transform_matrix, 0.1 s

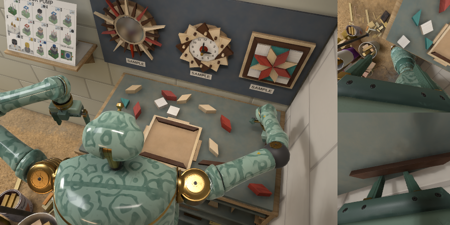R 449 -646 42, -17 -40 -90, 92 -40 0, 50. L 329 248 277, 0 0 -100, 0 -100 0, 110. Base. Camera -252 -181 1136, 61 4 -79, 8 -100 1
right matrix: 0.359 0.918 -0.169 0.449 0.826 -0.396 -0.401 -0.646 -0.435 0.004 -0.900 0.042; gripper: 0.050
left matrix: 1.000 0.001 0.001 0.329 0.001 -1.000 -0.001 0.248 0.001 0.001 -1.000 0.277; gripper: 0.110
base: 0.000 0.000 0.000

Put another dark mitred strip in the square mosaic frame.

right matrix: 0.358 0.918 -0.171 0.457 0.827 -0.397 -0.399 -0.616 -0.434 0.002 -0.901 0.041
left matrix: 1.000 0.001 0.002 0.329 0.001 -1.000 -0.001 0.248 0.002 0.001 -1.000 0.277
